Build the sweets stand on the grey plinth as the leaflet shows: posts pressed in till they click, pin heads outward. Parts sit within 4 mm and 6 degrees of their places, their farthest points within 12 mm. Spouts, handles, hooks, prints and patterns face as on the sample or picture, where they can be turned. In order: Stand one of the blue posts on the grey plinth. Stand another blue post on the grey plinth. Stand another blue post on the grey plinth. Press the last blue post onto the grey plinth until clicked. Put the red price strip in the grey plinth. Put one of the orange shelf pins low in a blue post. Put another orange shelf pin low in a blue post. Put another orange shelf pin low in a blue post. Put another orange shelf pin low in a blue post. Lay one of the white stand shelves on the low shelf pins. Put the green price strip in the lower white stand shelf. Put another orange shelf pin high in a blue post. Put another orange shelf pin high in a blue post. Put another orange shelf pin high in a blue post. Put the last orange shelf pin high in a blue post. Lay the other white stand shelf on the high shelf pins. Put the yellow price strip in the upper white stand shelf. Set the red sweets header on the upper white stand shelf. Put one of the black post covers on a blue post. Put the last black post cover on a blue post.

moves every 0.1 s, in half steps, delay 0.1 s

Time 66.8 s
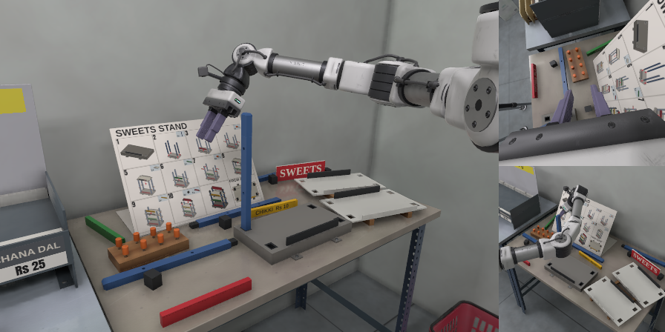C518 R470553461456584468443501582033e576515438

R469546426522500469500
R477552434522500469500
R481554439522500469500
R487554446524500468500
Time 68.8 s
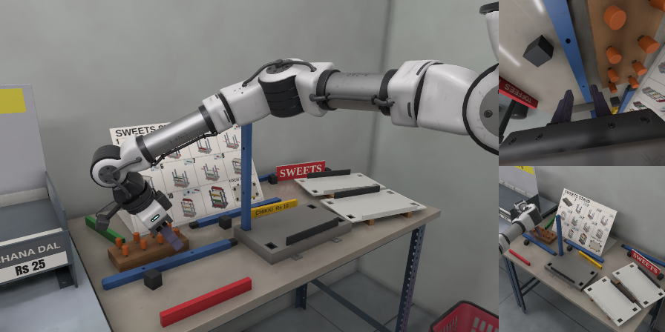C518 R459603422542586528444500583033e517516414

hold
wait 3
R499514502
R497528503
R497540503
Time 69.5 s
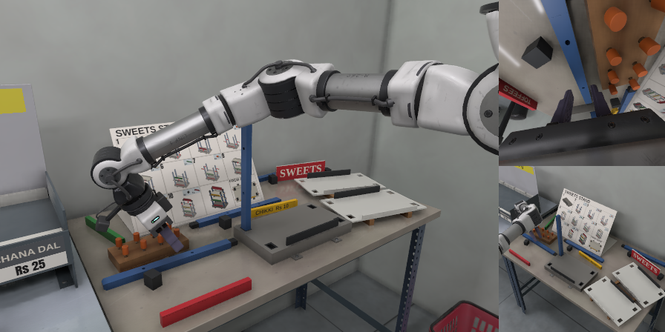C518 R459605422542586528444500583033e517517414

R498538501501500502500
R500534500
R501528502
R500520500
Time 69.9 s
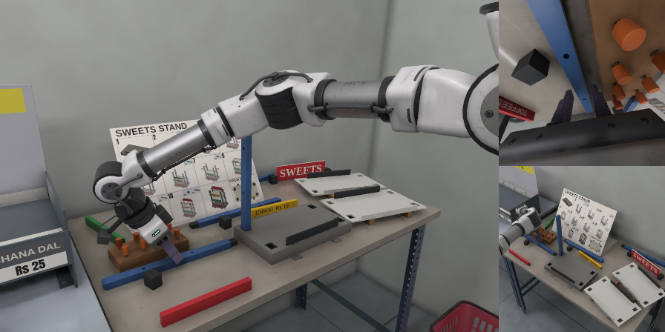C518 R459612422541587528444499583033e516521412

R500514500
hold
hold
hold
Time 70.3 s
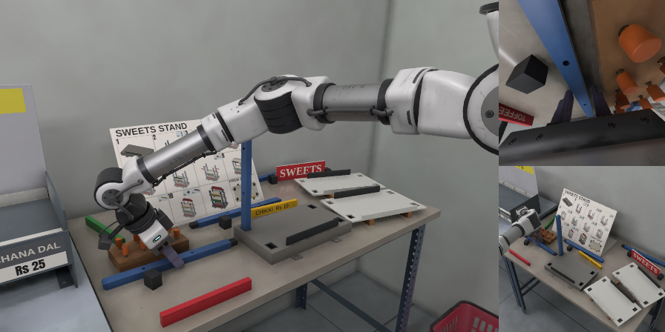C518 R459614422541587528444499583033e515523412

R500500500500500500479
hold
hold
hold
hold
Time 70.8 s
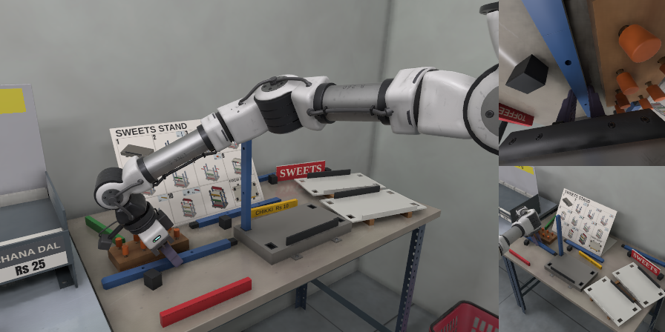C518 R459614422541587528444499583021e515523412

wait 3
R498480501
R497456503499500502500
R491430513494500508500
R486420523487500514500
R476420532482500524500
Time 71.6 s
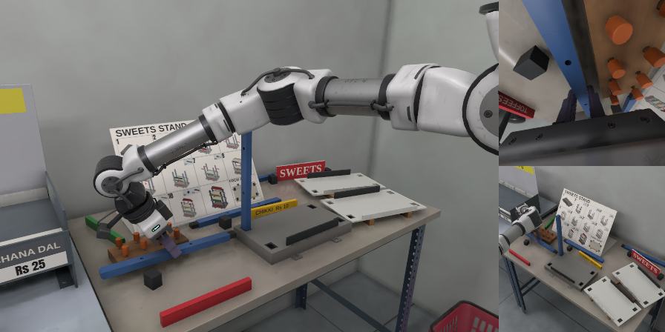C518 R458607423539588527444499583021e517518414

R472430533479500529500
R471436537478500531500
R469440538476500532500
R466440543476500534500
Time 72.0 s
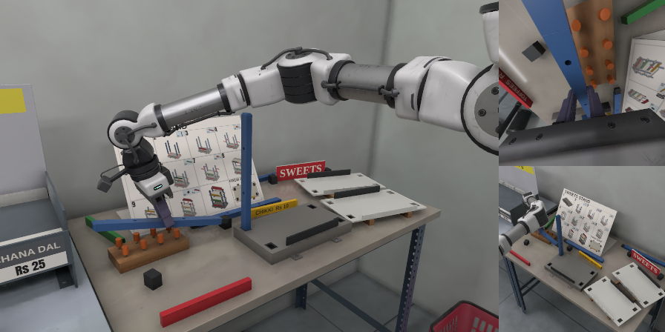C518 R453592430522597514444500583021e527510422

R465442545476500534500
R465440547476500534500
R464438549476500532500
R465436551478500533500
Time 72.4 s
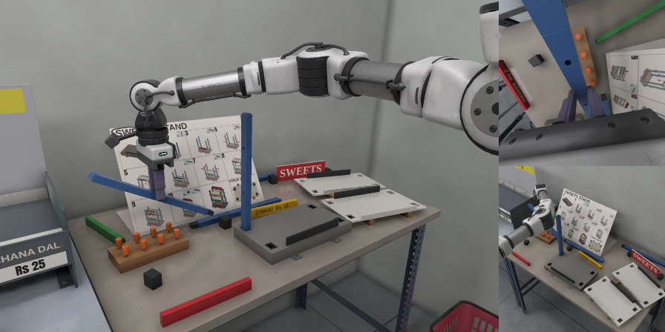C518 R446580439498600498444501583021e535509427

R466436555478500533500
R475434561476500534500
R492434562476500532500
R532450555478500533500
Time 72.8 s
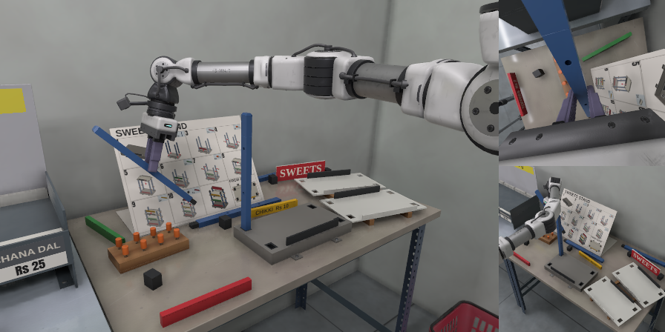C518 R440567450476595482444501583021e538511429

R571470545478500533500
R598488539476500532500
R605492533478498531500
R606498529479498529500
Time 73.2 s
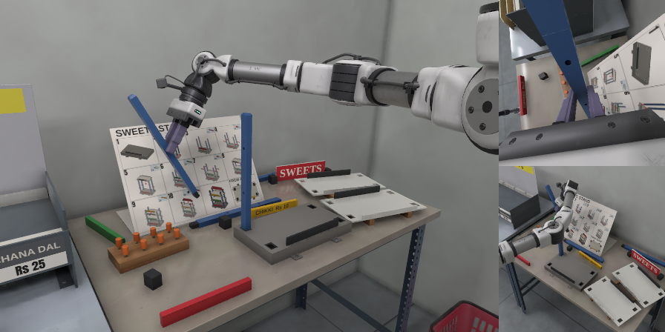C518 R452559460455583468444501583021e557516436

R607498526480500526500
R608498528480500524500
R608498530482500524500
R608500530485498521500
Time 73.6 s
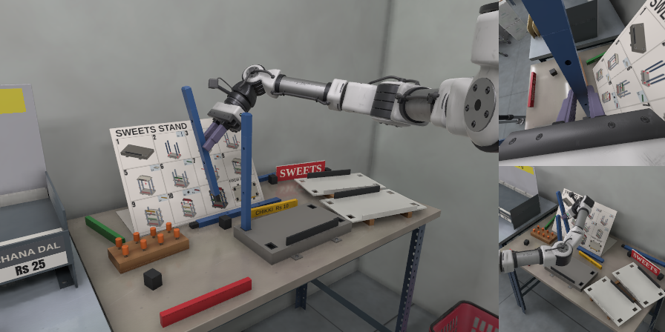C518 R473559466440568458443501582021e581527437

R608500530486498518500
R609500532488498516500
R609500532489500513500e560520483
R611502533493500510500e556510484
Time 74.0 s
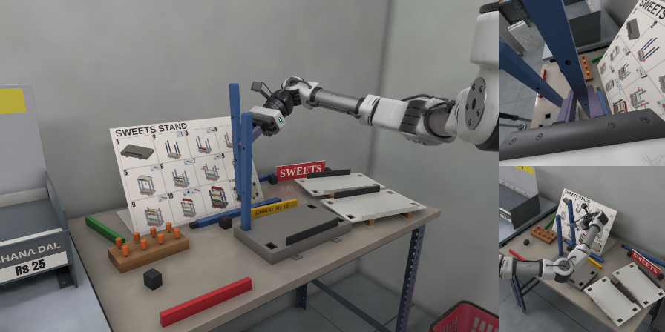C518 R496559472431554452443501582021e596536434

R611504533495500505500
R611506533
R609506534
R611508533
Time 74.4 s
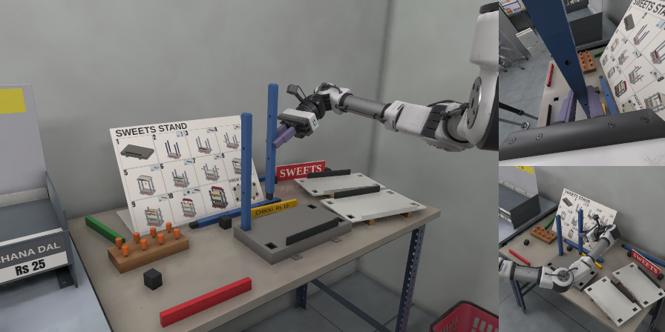C518 R518560478429549450443501582021e607537431

R609510532
R595512528
R575510525
R550510517
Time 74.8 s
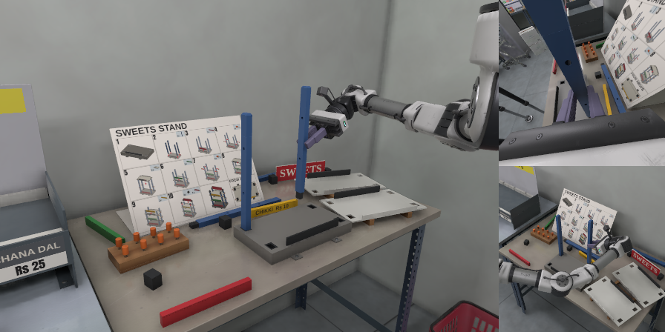C518 R538561483429549450443501582021e612536429

R532510510
R516508504
R507506502
hold
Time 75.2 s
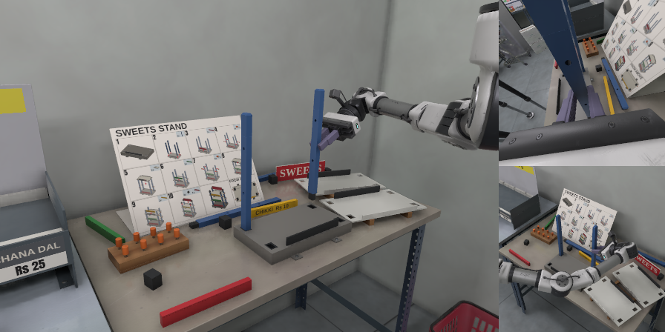C518 R548563486429549450443501582021e613536429

hold
hold
R500498500501500502500
hold
hold
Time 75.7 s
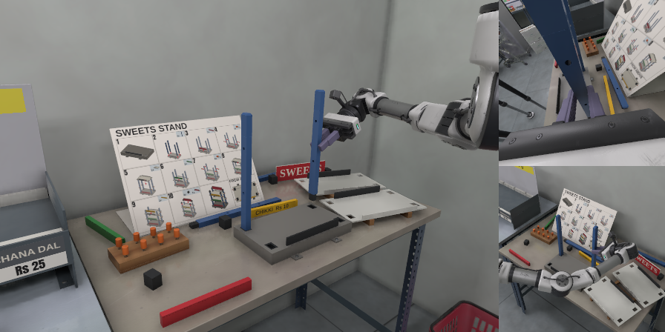C518 R548564487429549450443501582021e613536429

R500500500
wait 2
R500504494501500498500
R499510488
hold
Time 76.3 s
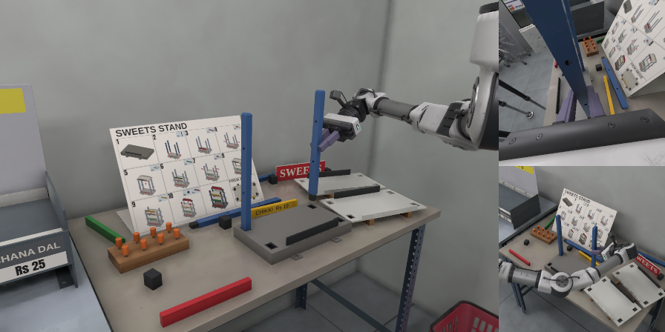C518 R548564486429550450443500582021e613536429

R499504496
hold
R500502500
hold
R500500500
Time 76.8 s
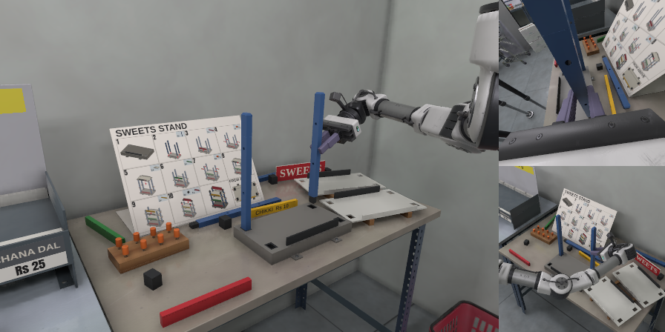C518 R548565485429550450443500582021e614537428

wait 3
R500510500
R500520500502502499500
R500528500
R502526499
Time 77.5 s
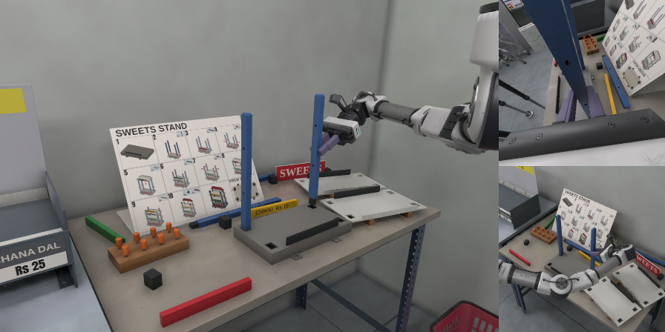C518 R548567485429550451443500582021e614538428

R500526500
R500528500
R498526501
R498522499
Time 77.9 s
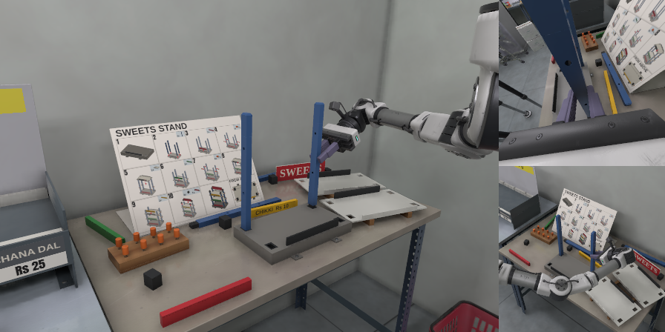C518 R548573485429551451443500582021e614540427

R498522499
R498528499
R496528499
hold
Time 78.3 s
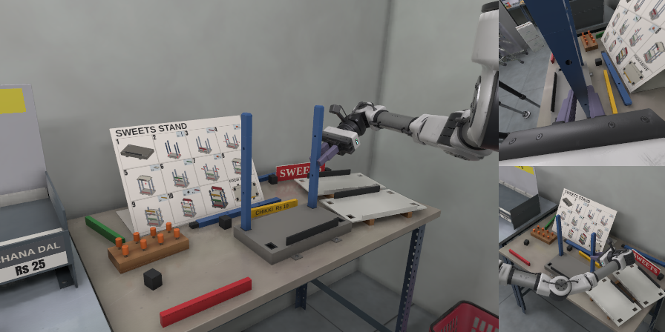C518 R548574485428549451443499582021e613541427

R499512498
R500496500
R500494500
hold
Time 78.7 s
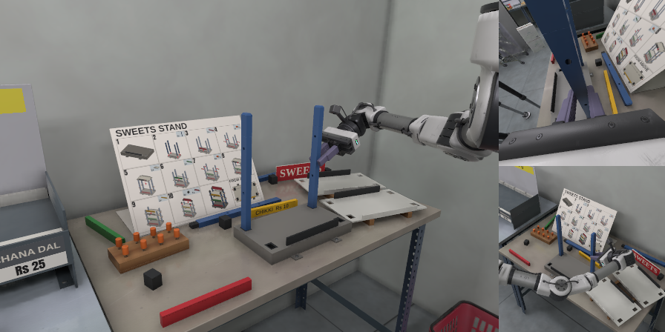C518 R548574485428549451443500582021e613541427

hold
R499498498500500500500
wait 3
R499498498500500500519
hold
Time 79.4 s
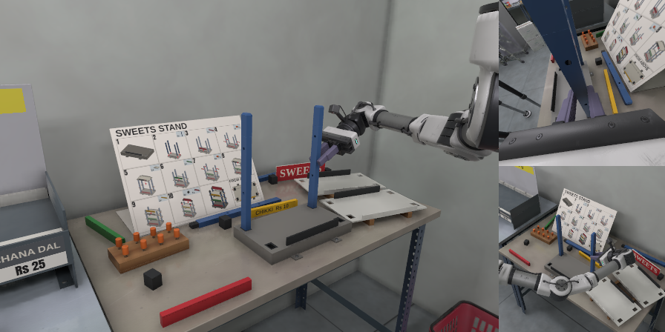C518 R548574485429550451443500582021e614541427

hold
hold
hold
hold
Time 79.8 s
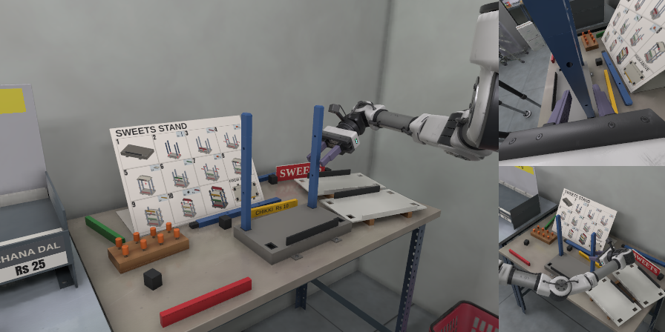C518 R548574485429550451443500582040e614541427

R507496504
R521484515
R536466525500500500492
R549450534497502497500
R553432535493506491500
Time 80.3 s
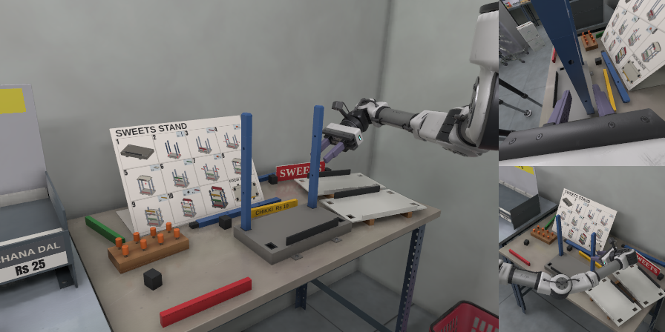C518 R551571487429550451443500582040e613538428

R542416526487512483500
R528408513481518476500
R511410501478520475500
R498420492478522475500
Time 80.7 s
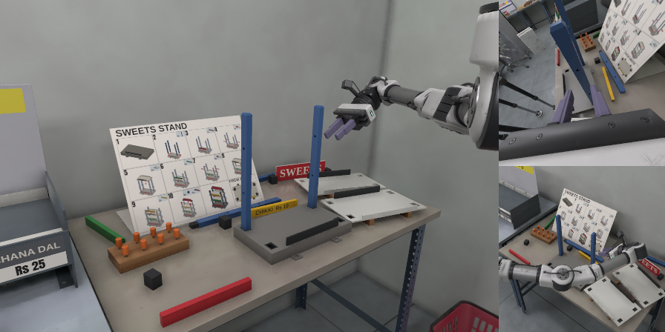C518 R560555492430553452451513586032e612527431

R487426485478522473500
R482428480478522473500
R478430479478522475500
R473434476478524475500
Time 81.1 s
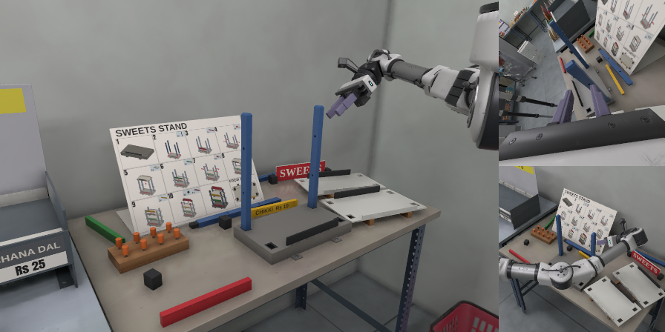C518 R558539490433559454468534589032e616518430

R468438476478526475500
R466438474479526477500
R463440473479526477500
R459442472479526477500
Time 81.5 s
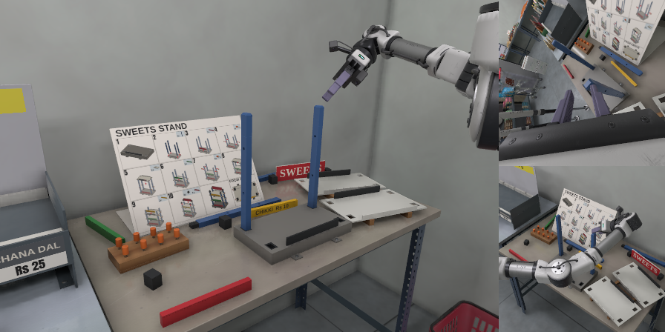C518 R552526485436563456491550586032e619510429

R455446473479526477500e496446495
R451448472479526477500e491446496
R447452473481526476500
R443458474481528476500
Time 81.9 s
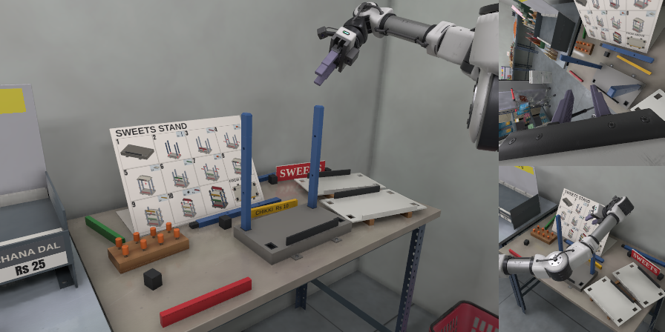C518 R543515480439567458515562577032e619500428

R437466476481528478500
R432472480481528478500
R427484485481528478500
R425496490481530478500
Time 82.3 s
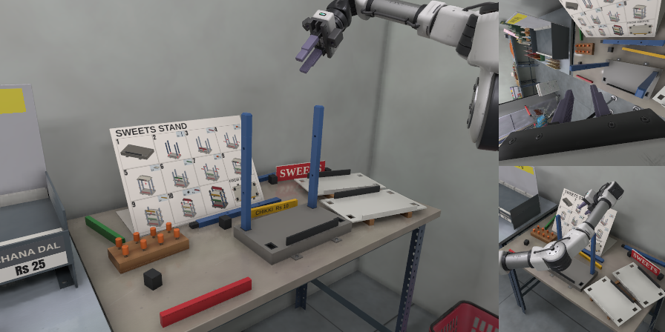C518 R531507475442571460539567563032e614491428

R426512496481530478500
R430524501482530480500
R433536504482530480500
R436544508482530480500
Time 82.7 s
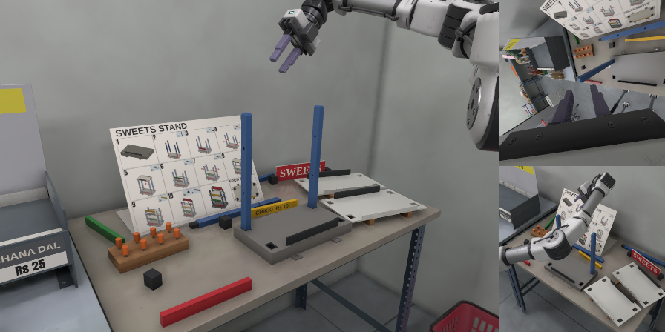C518 R516509474445575462561567543032e604487430

R440550508484530480500
R445556511484532480500
R451560512484532480500
R455564510484532481500
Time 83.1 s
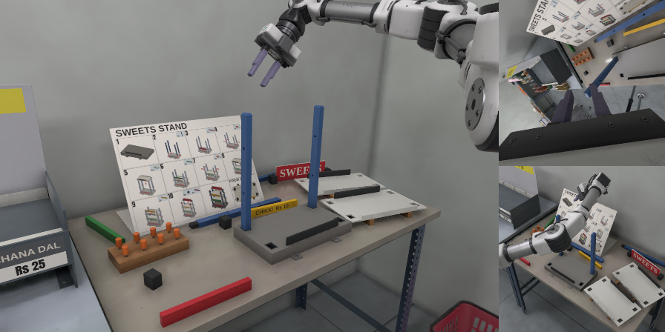C518 R503518476448578464577561520032e595487433

R458566512484532481500
R461568511484532481500
R465570510484532481500
R471572508484532481500
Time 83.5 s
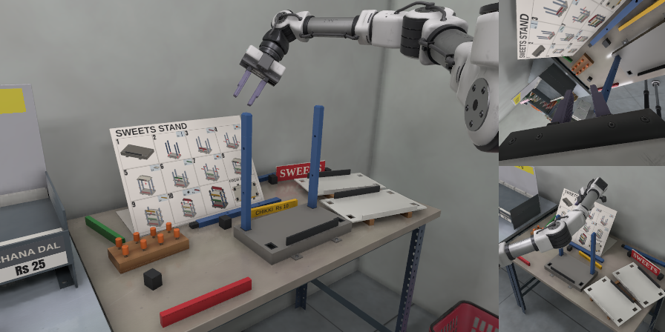C518 R495532479451580466586551495032e587491435

R473574508484534481500
R476576505484534481500e474514503
R480576502485534483500
R484576502485534483500
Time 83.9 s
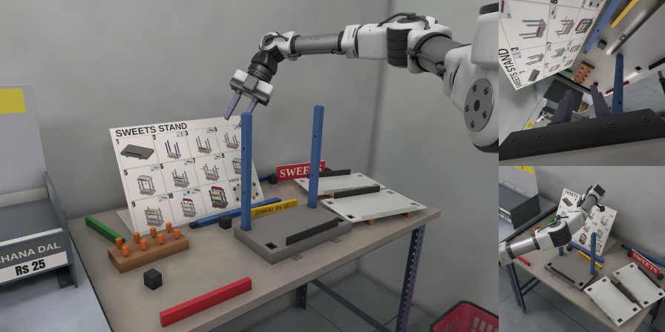C518 R489547480453582468588538470032e581495436

R486578502485534483500
R488580503487534483500
R492580500487534483500
R494580500485534483500
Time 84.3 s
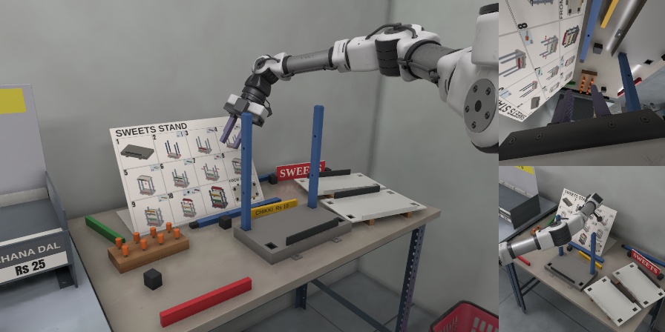C518 R486563480456584470581523446032e577499437

R496582499485534483500
R496590499487534485500
R498600499488530487500
R498604501490526488500
